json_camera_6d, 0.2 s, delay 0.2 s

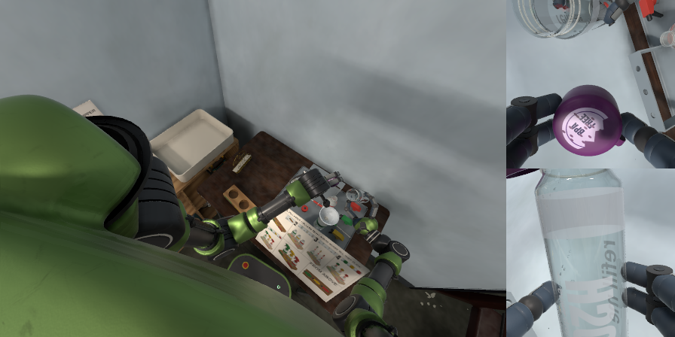R 452 123 803, -9 -96 27, 76 -24 -61, 48, tips 0 -33 145, 12 32 146, -12 32 146. L 319 52 771, 76 -12 64, -53 46 72, 43, tips 0 29 144, 12 -31 146, -12 -31 146. Base. Camera 1043, 0 -52 -86
{"right": {"position": [0.452, 0.123, 0.803], "rotation": [-0.647, -0.144, -0.749, 0.757, -0.241, -0.608], "gripper": 0.048, "thumb": [0.000, -0.033, 0.145], "index": [0.012, 0.032, 0.146], "middle": [-0.012, 0.032, 0.146]}, "left": {"position": [0.319, 0.052, 0.771], "rotation": [0.379, 0.881, -0.283, -0.527, 0.457, 0.716], "gripper": 0.043, "thumb": [0.000, 0.029, 0.144], "index": [0.012, -0.031, 0.146], "middle": [-0.012, -0.031, 0.146]}, "base": [0.000, 0.000, 0.000]}

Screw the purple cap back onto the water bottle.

{"right": {"position": [0.453, 0.123, 0.803], "rotation": [-0.648, -0.144, -0.748, 0.756, -0.241, -0.608], "gripper": 0.034, "thumb": [0.000, -0.004, 0.135], "index": [0.012, 0.011, 0.140], "middle": [-0.012, 0.009, 0.140]}, "left": {"position": [0.346, 0.064, 0.690], "rotation": [-0.035, 0.993, -0.111, -0.738, 0.049, 0.673], "gripper": 0.028, "thumb": [0.000, 0.004, 0.136], "index": [0.012, -0.008, 0.139], "middle": [-0.012, -0.007, 0.139]}, "base": [0.000, 0.000, 0.000]}
